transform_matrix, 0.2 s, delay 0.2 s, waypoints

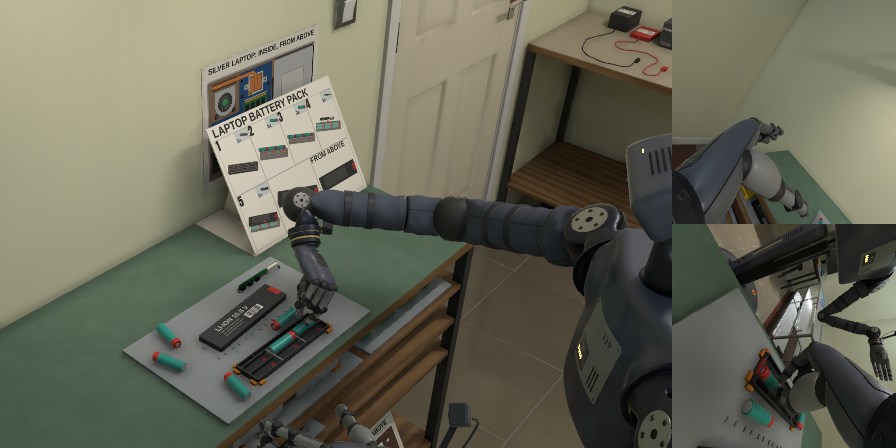R 566 -327 43, 35 43 -83, -78 63 0, 0, tips 15 38 124, 16 58 125, 6 43 72, -10 40 64, -22 39 58. L 550 204 314, 59 -79 -17, -80 -55 -22, 96, tips 15 12 123, 21 -106 124, 4 -106 125, -13 -107 122, -28 -104 102. Camera 554 959 1113, -2 -83 -55, -100 -1 7
right matrix: -0.519 -0.778 0.354 0.566 -0.646 0.628 0.434 -0.327 -0.560 -0.003 -0.828 0.043; gripper: 0.000; thumb: 0.015 0.038 0.124; index: 0.016 0.058 0.125; middle: 0.006 0.043 0.072; ring: -0.010 0.040 0.064; little: -0.022 0.039 0.058
left matrix: -0.085 -0.802 0.592 0.550 -0.268 -0.554 -0.789 0.204 0.960 -0.225 -0.168 0.314; gripper: 0.096; thumb: 0.015 0.012 0.123; index: 0.021 -0.106 0.124; middle: 0.004 -0.106 0.125; ring: -0.013 -0.107 0.122; little: -0.028 -0.104 0.102

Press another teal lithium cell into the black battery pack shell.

right matrix: -0.573 -0.536 0.621 0.626 -0.370 0.844 0.387 -0.296 -0.731 -0.008 -0.682 0.065; gripper: 0.015; thumb: 0.015 0.026 0.125; index: 0.015 0.067 0.125; middle: 0.006 0.044 0.073; ring: -0.010 0.040 0.065; little: -0.021 0.039 0.059
left matrix: -0.086 -0.803 0.589 0.550 -0.267 -0.551 -0.790 0.204 0.960 -0.225 -0.167 0.315
